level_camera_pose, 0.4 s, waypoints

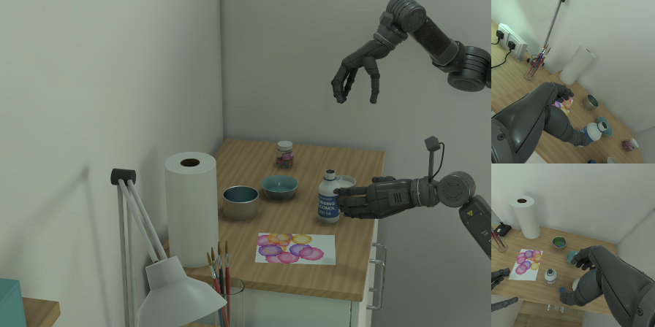R 251 681 1756, -4 92 -39, -91 13 39, 64, tips 15 8 125, 21 86 126, 4 86 125, -12 87 122, -28 89 109. L 238 822 1573, -47 31 83, 86 -6 51, 89, tips 15 5 125, 21 -99 125, 4 -99 125, -12 -100 122, -28 -99 105. Camera 972, -1 44 90, 100 1 0
R563670689496592461409513539064t500500500i500500500m500500500r500500500l500500500 L560705643453531583586494551089t500500500i500500500m500500500r500500500l500500500

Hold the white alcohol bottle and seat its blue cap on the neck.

R560676687503598479400504502064i500501500r500501500 L558712651453533582586498551089
